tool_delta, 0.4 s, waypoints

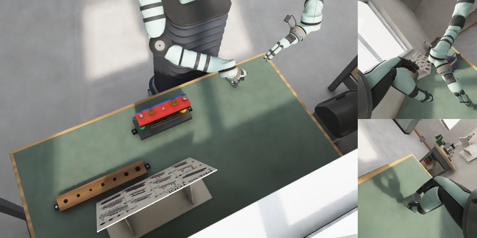R 322 1178 791, 0 100 0, 90 0 44, 11, tips 13 21 104, 13 53 106, 6 37 54. L 418 976 788, -47 85 -23, 55 49 68, 69, tips 13 2 105, 20 -80 105, 5 -81 105. Base. Camera 1229, 4 89 45, 100 -4 0

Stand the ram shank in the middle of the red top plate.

R499500487500501500489t502516495i503484495m500501499 L500500500500500500499t500501500i500499500m500500500 B500500500
